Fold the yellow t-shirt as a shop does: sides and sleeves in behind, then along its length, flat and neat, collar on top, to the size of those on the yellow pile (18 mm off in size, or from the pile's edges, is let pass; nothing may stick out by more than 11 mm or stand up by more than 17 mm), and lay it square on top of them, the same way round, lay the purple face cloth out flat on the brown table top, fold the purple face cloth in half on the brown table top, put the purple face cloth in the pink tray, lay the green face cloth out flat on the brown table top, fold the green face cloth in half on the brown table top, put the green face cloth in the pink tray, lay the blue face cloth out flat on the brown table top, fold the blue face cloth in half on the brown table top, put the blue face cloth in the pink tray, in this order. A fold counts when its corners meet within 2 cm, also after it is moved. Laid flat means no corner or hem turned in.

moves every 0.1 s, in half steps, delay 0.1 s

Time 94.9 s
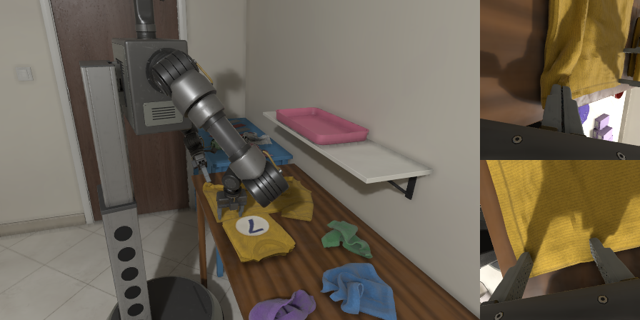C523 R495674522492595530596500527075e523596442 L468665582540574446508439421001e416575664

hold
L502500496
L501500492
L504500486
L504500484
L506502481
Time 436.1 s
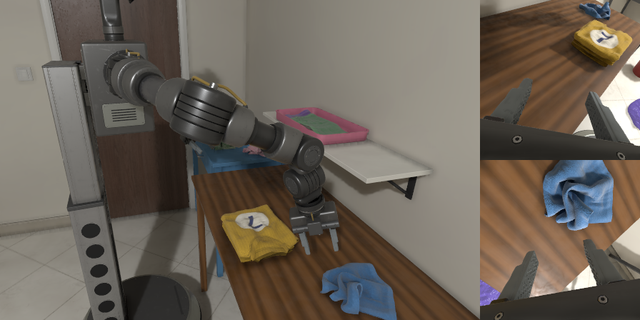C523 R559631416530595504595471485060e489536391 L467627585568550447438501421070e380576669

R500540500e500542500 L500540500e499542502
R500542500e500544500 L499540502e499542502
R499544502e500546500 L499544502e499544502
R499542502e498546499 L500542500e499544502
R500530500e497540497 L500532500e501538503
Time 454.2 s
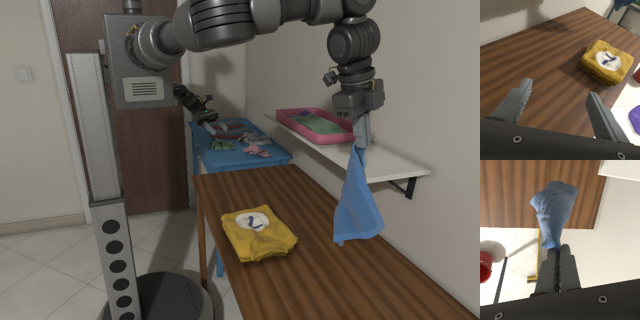C523 R570557411526597503577478560004e498494395 L480605590569550447438501421070e395555676

B465500501
B481500500
hold
hold
hold
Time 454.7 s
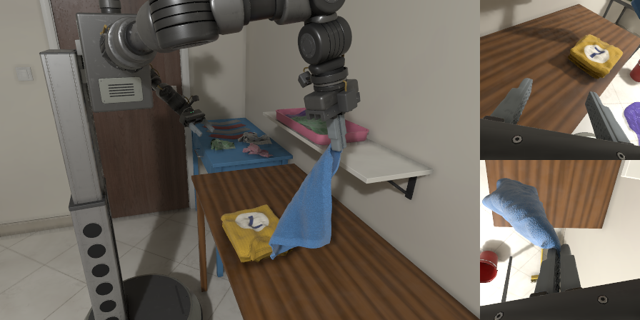C523 R559557406526597503577478560004e484494389 L468605586569550447439501421070e381555670

hold
hold
hold
hold
hold
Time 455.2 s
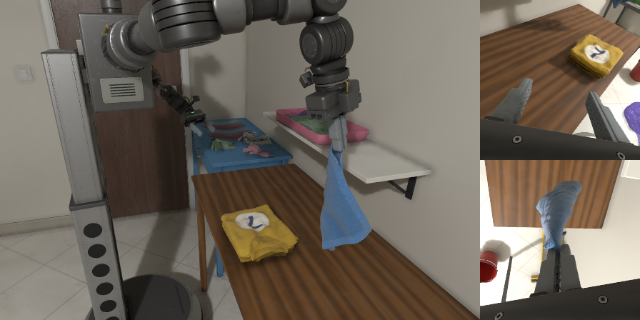C523 R559557406526597503577478560004e484494389 L468605586569550447439501421070e381555670

hold
hold
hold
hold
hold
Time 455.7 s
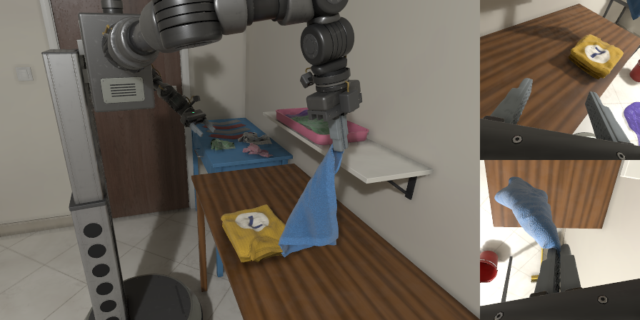C523 R559557407526597503577478560004e484494389 L469605586569550447439501421070e381555670

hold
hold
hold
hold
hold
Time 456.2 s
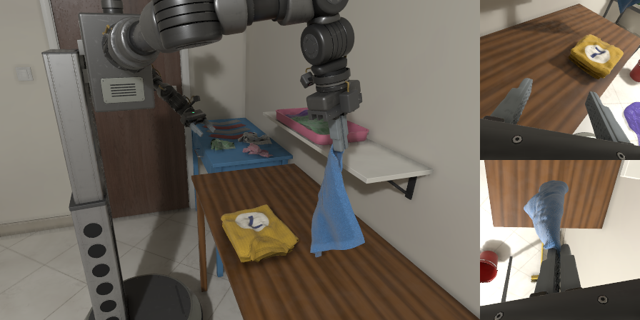C523 R559557407525597503577478560004e484494389 L469606586569550447439501421070e381555670

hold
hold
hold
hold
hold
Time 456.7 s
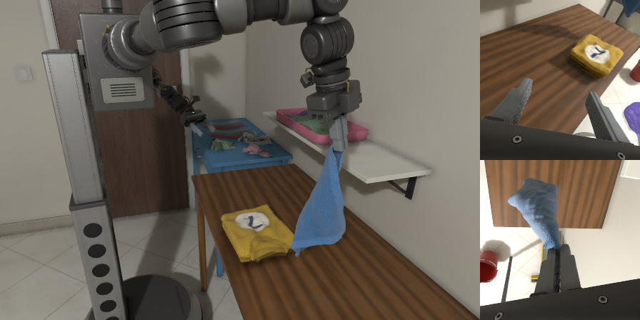C523 R559557407525597503577478560004e484494389 L469606586569550447439501421070e381555670

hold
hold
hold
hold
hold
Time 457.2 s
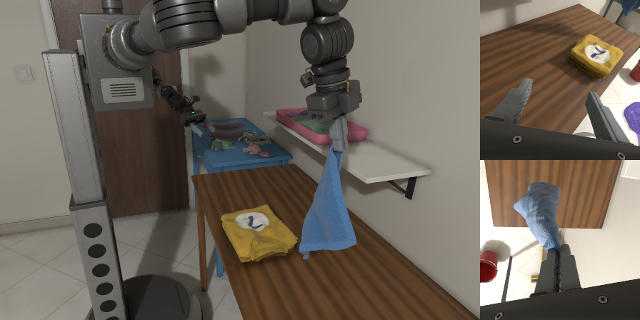C523 R559557407526597503577478560004e484494389 L469605586569550447439501421070e381555670

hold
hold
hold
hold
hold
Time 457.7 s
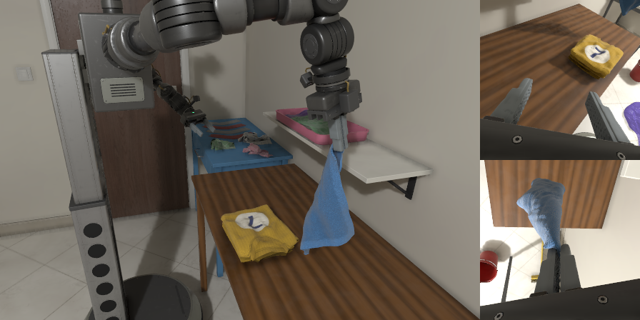C523 R559557407526597503577478560004e484494389 L469605586569550447439501421070e381555670

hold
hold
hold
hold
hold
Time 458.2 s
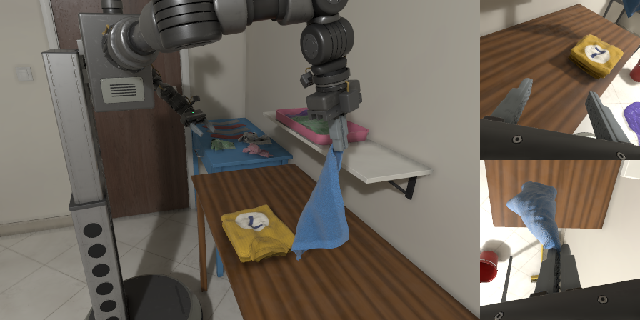C523 R559557407526597503577478560004e484494389 L469605586569550447439501421070e381555670

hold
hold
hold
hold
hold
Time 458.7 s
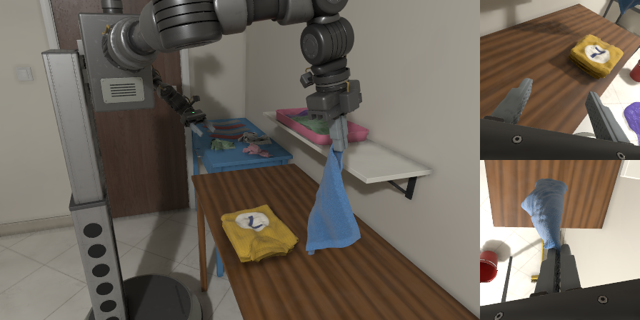C523 R559557407526597503577478560004e484494389 L469605586569550447439501421070e381555670

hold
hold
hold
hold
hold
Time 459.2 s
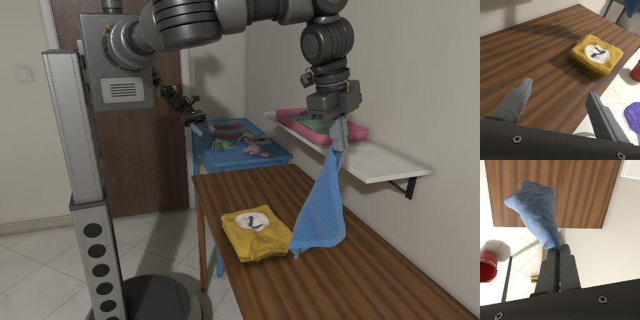C523 R559557407526597503577478560004e484494389 L469605586569550447439501421070e381555670

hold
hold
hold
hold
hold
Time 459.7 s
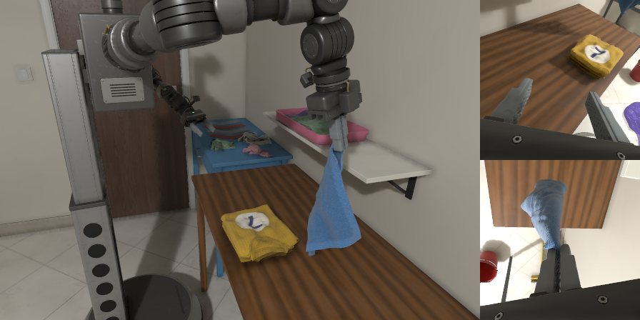C523 R559557407526597503577478560004e484494389 L469605586569550447439501421070e381555670

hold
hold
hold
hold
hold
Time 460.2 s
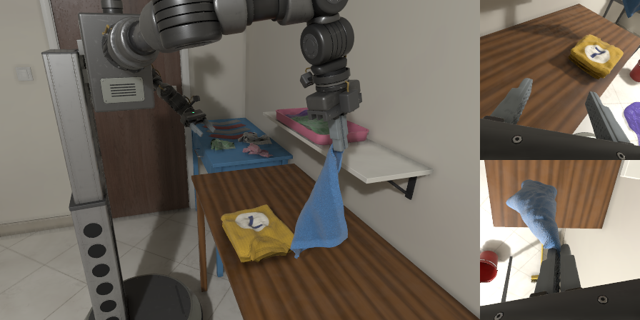C523 R559557407526597503577478560004e484494389 L469605586569550447439501421070e381555670

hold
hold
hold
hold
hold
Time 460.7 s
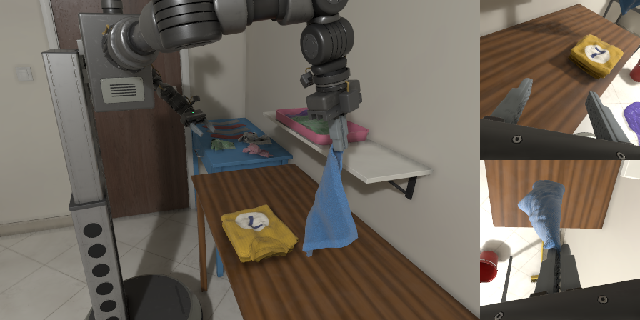C523 R559557407526597503577478560004e484494389 L469605586569550447439501421070e381555670

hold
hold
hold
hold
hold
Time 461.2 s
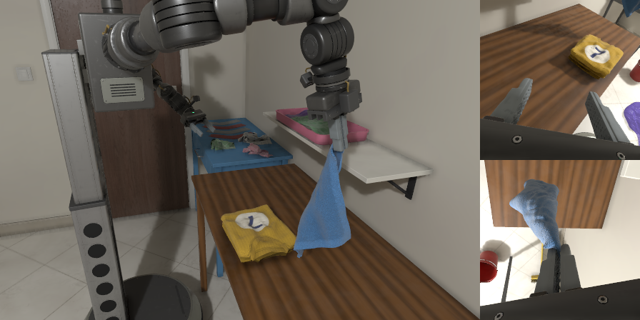C523 R559557407526597503577478560004e484494389 L469605586569550447439501421070e381555670

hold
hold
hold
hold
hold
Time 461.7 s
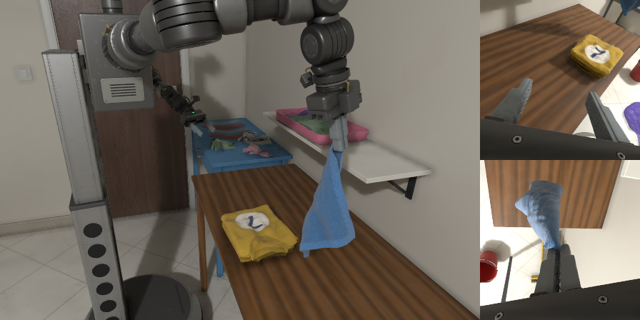C523 R559557407526597503577478560004e484494389 L469605586569550447439501421070e381555670

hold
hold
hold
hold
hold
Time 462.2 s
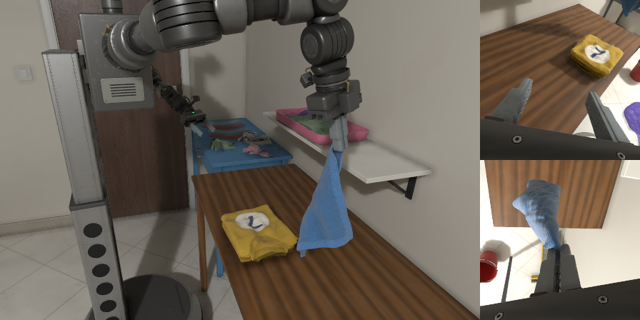C523 R559557407526597503577478560004e484494389 L469605586569550447439501421070e381555670

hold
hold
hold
R499498504500502500500
R499498510500504500500
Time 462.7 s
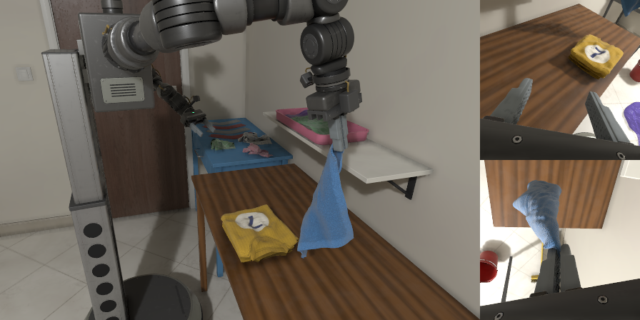C523 R559557407526597503577478560004e484494389 L469605586569550447439501421070e381555670

R501498517500506500500
R501496523499506502500
R499496529497508501500
R499494535497510501500
R497494539497514501500
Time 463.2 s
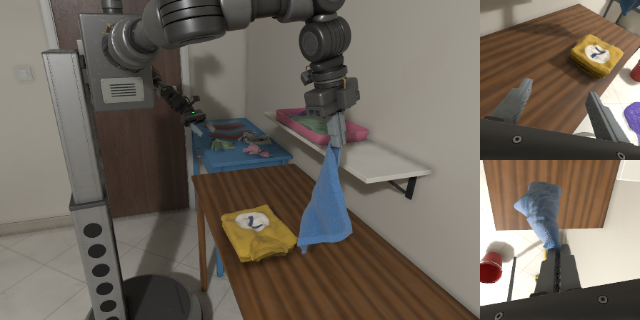C523 R559556412525597500580479556004e486492390 L469605586569550447439501421070e381555670

R498492544499514502500
R496492549499516504500
R497492554499518504500
R495494559497520503500
R495492564497520503500e532464542
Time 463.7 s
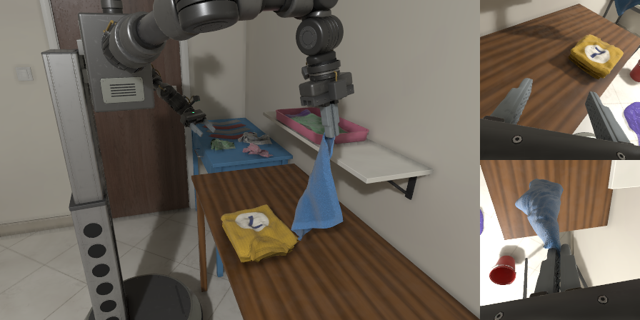C523 R559555423523597495588482545004e491487396 L469605586569550447439501421070e381555670

R492492567497522503500e533462547
R490492566497522503500
R487494570497524503500
R487494571496524505500e533454566
R485498571496526505500e533452572
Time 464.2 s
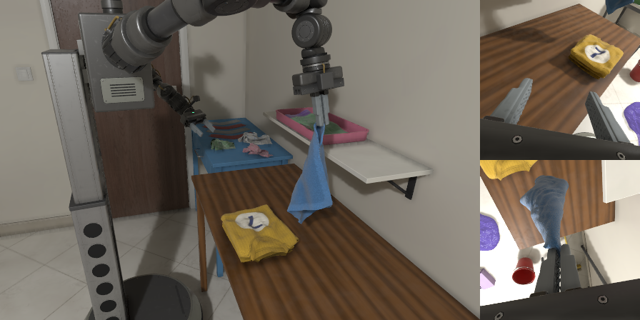C523 R556553440519597487595485528004e499479407 L469605586569550447439501421070e381555670

R483496570494526504500e528452573
R477498570494526504500e528460575
R477498568496526507500e526468574
R473502567496526507500e525474576
R474502565496526507500e520472578
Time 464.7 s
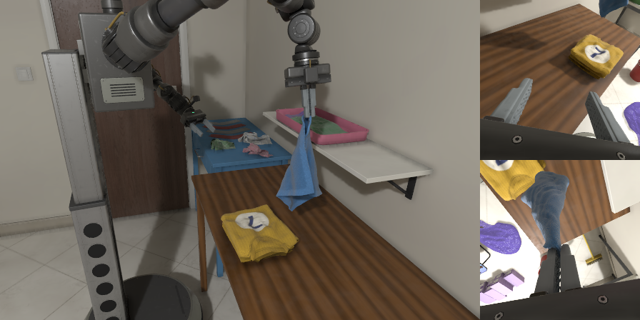C523 R552553458510597480599491506004e507468426 L469606586569550447439501421070e381555670

R473502563496526507500e517476575
R472500564496526507500
R470502564496524507500e517490569
R468504563496524507500e511484573
R469504561496526507500e509488573
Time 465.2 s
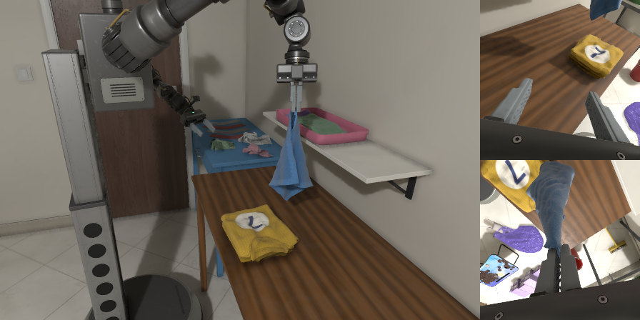C523 R545553474500597474599496485004e511463444 L469605586569550447439501421070e381555670

R469504561496526507500e511498567
R469504561496526507500e513506563
R469504561496526507500e506500565
R469506561496526507500e502498570
R468504563496526507500e501502566
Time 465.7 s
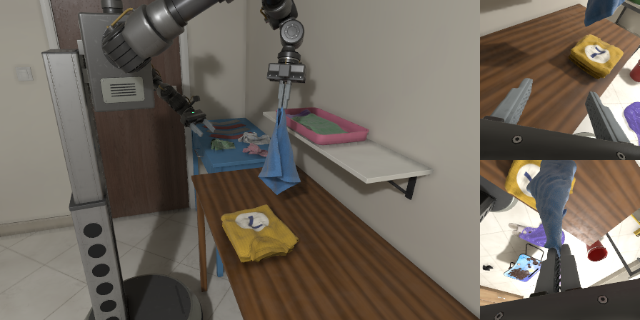C523 R537555489488595471593500464004e514462461 L469606586569550447439501421070e381555670

R468506563495524509500e505512561
R468508563494524511500e506516559
R469510561496524511500e501512561
R468512559496524511500e499512559
R468514559496524511500e501520553
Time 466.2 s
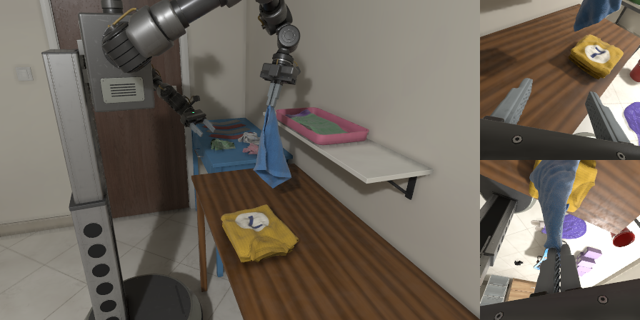C523 R529557505474592470583505445004e514464477 L469606586569550447439501421070e381555670

R467516561495524509500
R468518559497524509500
R469518555497522509500
R470520553496522511500e501526540
R471520549497520509500e499520542
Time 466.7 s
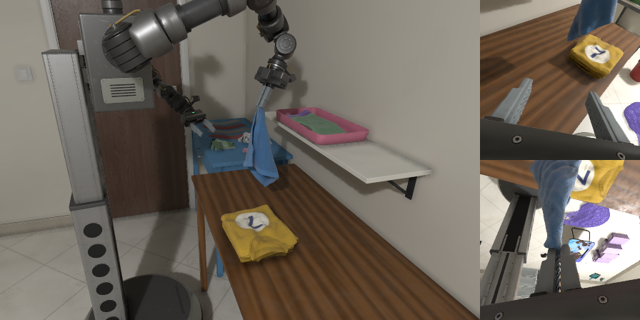C523 R521561520461588473570509429004e515470489 L469605586569550447439501421070e381555670

R471518547497518509500e499520535
R473518544497518508500
R476518540497516508500
R477516537497516508500
R480514533498514506500
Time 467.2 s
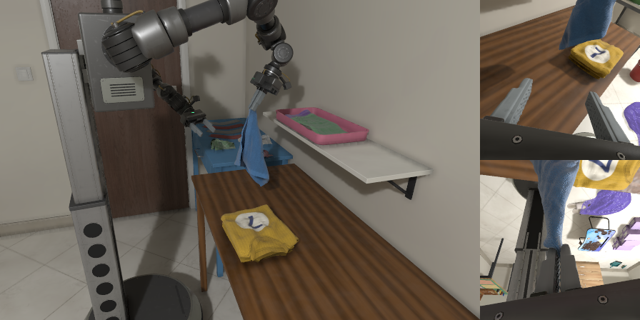C523 R514566531451584477558512419004e515477498 L469605586569550447439501421070e381555670

R482514530498512506500
R485510525499510504500
R487508519499510504500
R490506516
R492506510499504502500
